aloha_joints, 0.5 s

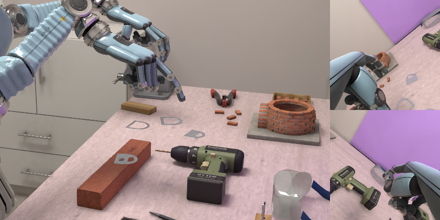R joints 73 56 -31 117 48 -97 57, 608 -132 998, 0 0 -100, 100 0 0, 0, tips 37 122 85, 32 172 124, 6 63 79, -10 59 73, -22 59 73. L joints 34 87 5 138 68 -84 57, 487 254 996, 0 0 -100, -100 0 0, 108, tips 16 -23 126, 26 -155 127, 6 -155 127, -9 -63 72, -21 -61 63. Torso joints 274. Camera 933 -1275 1373, -22 92 -32, 97 24 2
[0.593, 1.515, 0.096, 2.405, 1.188, -1.458, 0.990, 1.00, 0.016, -0.023, 0.126, 0.026, -0.155, 0.127, 0.006, -0.155, 0.127, -0.009, -0.063, 0.072, -0.021, -0.061, 0.063, 1.278, 0.982, -0.547, 2.036, 0.835, -1.697, 1.002, 0.00, 0.037, 0.122, 0.085, 0.032, 0.172, 0.124, 0.006, 0.063, 0.079, -0.010, 0.059, 0.073, -0.022, 0.059, 0.073, 0.274]

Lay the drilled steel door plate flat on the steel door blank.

[0.767, 1.493, -0.077, 2.402, 1.178, -1.509, 1.050, 0.87, 0.016, -0.034, 0.127, 0.026, -0.142, 0.127, 0.006, -0.142, 0.127, -0.010, -0.063, 0.072, -0.020, -0.060, 0.062, 1.253, 1.009, -0.524, 2.035, 0.858, -1.661, 0.963, 0.00, 0.034, 0.119, 0.085, 0.032, 0.167, 0.127, 0.006, 0.063, 0.069, -0.010, 0.058, 0.063, -0.021, 0.057, 0.059, 0.274]
